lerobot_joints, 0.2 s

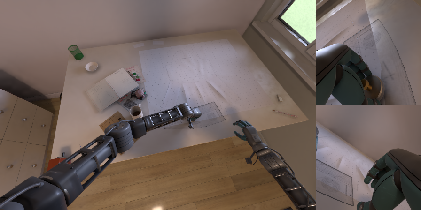R joints -19 66 -13 97 15 8 41, 497 -413 856, 49 18 -85, 80 29 52, 36, tips 15 21 124, 21 73 125, 4 72 125, -12 73 122. L joints 47 -6 -74 49 44 -40 1, 541 -168 773, -1 1 -100, -60 80 1, 44, tips 15 -17 124, 20 -76 126, 5 -76 125, -12 -69 122. Torso joints 494. Base. Head 12 64. Camera 220 13 1556, 43 9 -90, 21 -98 0
{"right_j1.pos": -19.2, "right_j2.pos": 65.5, "right_j3.pos": -13.3, "right_j4.pos": 97.5, "right_j5.pos": 15.2, "right_j6.pos": 8.4, "right_j7.pos": 41.3, "right_grip.pos": 38, "right_thumb_x.pos": 15.2, "right_thumb_y.pos": 21.4, "right_thumb_z.pos": 124.1, "right_index_x.pos": 21.1, "right_index_y.pos": 72.7, "right_index_z.pos": 125.1, "right_middle_x.pos": 3.8, "right_middle_y.pos": 72.4, "right_middle_z.pos": 125.1, "right_ring_x.pos": -12.3, "right_ring_y.pos": 72.8, "right_ring_z.pos": 121.9, "left_j1.pos": 46.9, "left_j2.pos": -6.3, "left_j3.pos": -73.6, "left_j4.pos": 48.7, "left_j5.pos": 43.6, "left_j6.pos": -39.8, "left_j7.pos": 1.4, "left_grip.pos": 46, "left_thumb_x.pos": 14.8, "left_thumb_y.pos": -16.5, "left_thumb_z.pos": 124.4, "left_index_x.pos": 20.5, "left_index_y.pos": -76.0, "left_index_z.pos": 125.7, "left_middle_x.pos": 4.6, "left_middle_y.pos": -75.7, "left_middle_z.pos": 125.3, "left_ring_x.pos": -12.3, "left_ring_y.pos": -69.0, "left_ring_z.pos": 121.6, "t1.pos": 493.5, "forward.pos": 0.0, "left.pos": 0.0, "turn_left.pos": 0.0, "pan.pos": 12.0, "tilt.pos": 64.0}

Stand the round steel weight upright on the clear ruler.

{"right_j1.pos": -19.3, "right_j2.pos": 65.6, "right_j3.pos": -13.2, "right_j4.pos": 97.6, "right_j5.pos": 15.2, "right_j6.pos": 8.4, "right_j7.pos": 41.4, "right_grip.pos": 38, "right_thumb_x.pos": 15.0, "right_thumb_y.pos": 21.1, "right_thumb_z.pos": 123.9, "right_index_x.pos": 21.1, "right_index_y.pos": 72.7, "right_index_z.pos": 125.1, "right_middle_x.pos": 3.8, "right_middle_y.pos": 72.5, "right_middle_z.pos": 125.6, "right_ring_x.pos": -12.3, "right_ring_y.pos": 73.0, "right_ring_z.pos": 121.9, "left_j1.pos": 47.9, "left_j2.pos": -6.6, "left_j3.pos": -76.0, "left_j4.pos": 47.2, "left_j5.pos": 45.6, "left_j6.pos": -38.2, "left_j7.pos": 1.9, "left_grip.pos": 31, "left_thumb_x.pos": 16.1, "left_thumb_y.pos": -45.6, "left_thumb_z.pos": 117.4, "left_index_x.pos": 19.6, "left_index_y.pos": -58.0, "left_index_z.pos": 122.2, "left_middle_x.pos": 4.8, "left_middle_y.pos": -64.0, "left_middle_z.pos": 121.6, "left_ring_x.pos": -12.4, "left_ring_y.pos": -68.9, "left_ring_z.pos": 121.6, "t1.pos": 493.2, "forward.pos": 0.1, "left.pos": 0.0, "turn_left.pos": 0.0, "pan.pos": 12.1, "tilt.pos": 64.0}
